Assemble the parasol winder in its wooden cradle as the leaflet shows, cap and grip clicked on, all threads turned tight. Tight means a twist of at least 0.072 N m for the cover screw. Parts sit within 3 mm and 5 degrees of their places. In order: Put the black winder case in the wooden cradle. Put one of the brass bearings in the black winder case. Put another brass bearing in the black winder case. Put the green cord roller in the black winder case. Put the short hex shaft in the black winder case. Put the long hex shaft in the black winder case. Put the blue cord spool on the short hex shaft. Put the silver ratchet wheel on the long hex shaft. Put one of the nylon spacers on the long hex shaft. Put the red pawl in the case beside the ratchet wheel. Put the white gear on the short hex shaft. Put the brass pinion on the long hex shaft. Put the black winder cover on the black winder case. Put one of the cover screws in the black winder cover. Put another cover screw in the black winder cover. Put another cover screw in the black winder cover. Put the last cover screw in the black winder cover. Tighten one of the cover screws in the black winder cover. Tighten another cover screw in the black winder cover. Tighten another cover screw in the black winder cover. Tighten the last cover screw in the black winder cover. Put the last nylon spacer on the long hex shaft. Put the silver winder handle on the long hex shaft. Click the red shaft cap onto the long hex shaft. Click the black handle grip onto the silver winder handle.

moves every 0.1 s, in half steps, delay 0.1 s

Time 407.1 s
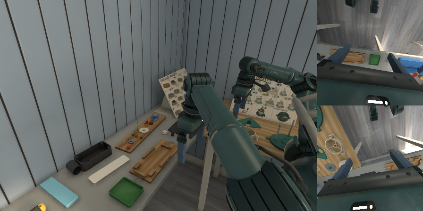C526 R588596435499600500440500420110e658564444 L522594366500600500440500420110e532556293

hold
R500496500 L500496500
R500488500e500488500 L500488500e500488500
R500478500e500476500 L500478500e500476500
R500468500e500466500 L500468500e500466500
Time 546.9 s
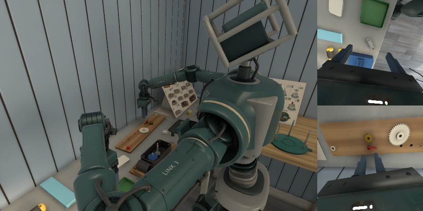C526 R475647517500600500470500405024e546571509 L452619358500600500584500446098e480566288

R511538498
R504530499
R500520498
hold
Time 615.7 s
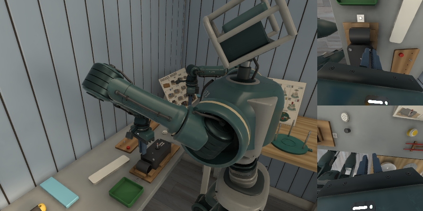C526 R544619501500600500522500597015e617570518 L479641420500600500430500571008e459538366

hold
hold
hold
L500508500
L500516502e490520498
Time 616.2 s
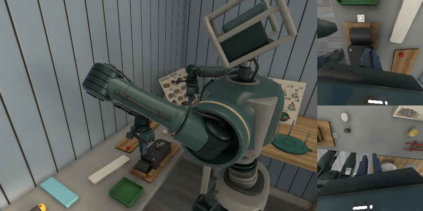C526 R544619501500600500522500597015e617570518 L479642420500600500430500571008e459538366

hold
hold
hold
L500504502
L500508502e493516495
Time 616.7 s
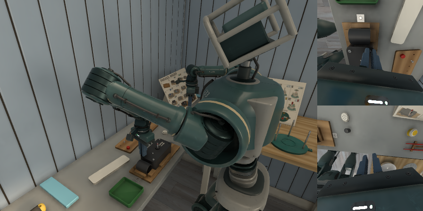C526 R544619501500600500522500597015e617570518 L479644420500600499430501571008e458541366

L500508502e489522490
L498506502502508500500e491518491
L500506502502548500500e488530486
L498508502500592500500
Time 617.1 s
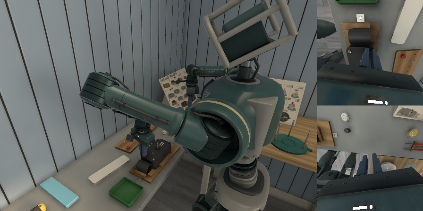C526 R544619501500600500522500597015e617570518 L480644420500600499431500572008e457544365

L498508500500614498500
L498508500500618500500
L498508502500620500500
L498508502500620500500
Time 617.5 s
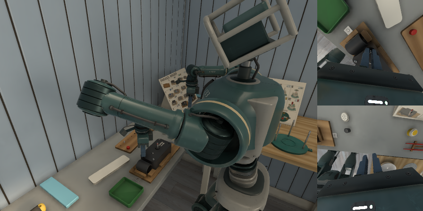C526 R544619501500600500522500597015e617570518 L480644420500600500499500600008e455548362

L498508502500620500500
L498508502500620500500e498506500
L498508502500620500500e500502502
L498508502500620500500e500504502
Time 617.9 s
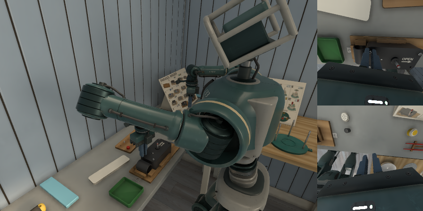C526 R544619501500600500522500597015e617570518 L480644420500600500576500564008e454550362

L498508502500620500500e497506495
L498508502500620498500e497508495
L498508502500620500500e498506500
L498508502500620500500e498506500
